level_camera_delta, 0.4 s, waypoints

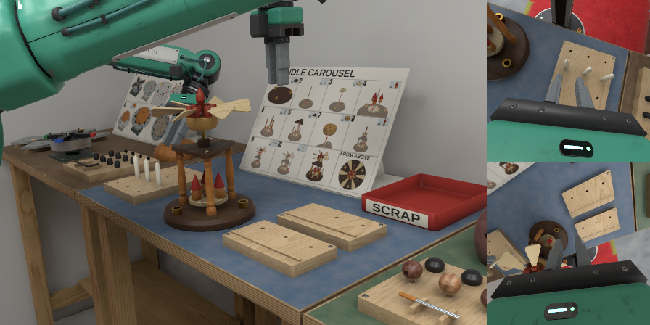R 58 84 947, 0 100 1, 43 0 -90, 22. L -187 244 1220, -43 78 -46, -73 1 69, 25. Base. Camera 362, -1 24 97, 100 6 0

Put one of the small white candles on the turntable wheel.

R565522459499513500500 L475557463494486505500 B500500500
